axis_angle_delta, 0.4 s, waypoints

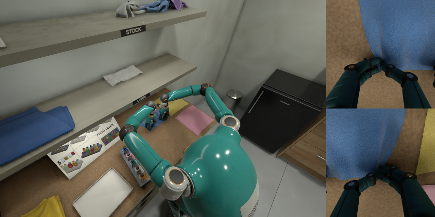R 543 -157 17, 0 -1 -100, 3 -100 1, 0, tips 0 -5 142, 12 8 145, -12 7 144. L 541 -19 18, -1 0 -100, 3 -100 -1, 0, tips 0 6 142, 12 -8 145, -12 -8 144. Base. Camera -28 435 949, 50 -51 -70, -68 -73 5

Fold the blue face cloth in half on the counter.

right position: -0.2 -0.1 0.8; thumb: 0.0 1.3 -0.7; index: 0.0 -1.2 -0.5; middle: 0.0 -1.2 -0.5
left position: -0.2 0.0 0.8; thumb: 0.0 -1.4 -0.7; index: 0.0 1.2 -0.5; middle: 0.0 1.2 -0.5
